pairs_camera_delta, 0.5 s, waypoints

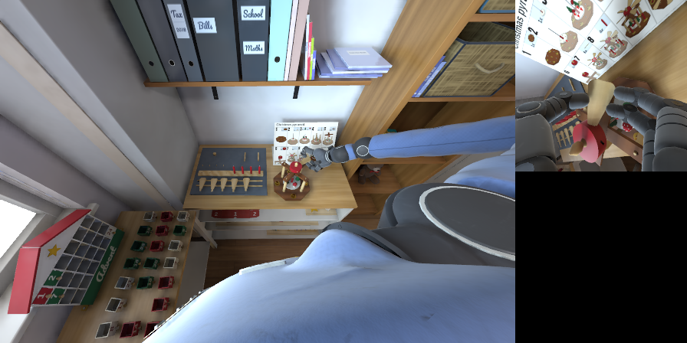R 292 -68 1021, -34 4 94, 63 75 19, 31, tips 0 -30 159, 15 29 160, -15 19 161. Base. Head -23 53. Camera 979, 0 -60 -80

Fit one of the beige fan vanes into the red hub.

position x=+6 y=+9 z=-7 rotation rx=+0.1 ry=+5.4 rz=+6.6 grip=+1 thumb thumb_x=+0 thumb_y=-1 thumb_z=+0 index index_x=+0 index_y=+1 index_z=+0 middle middle_x=+0 middle_y=+1 middle_z=+0 | base forward=+0 left=+0 turn_left=+0.0 | head pan=+0.1 tilt=-0.1
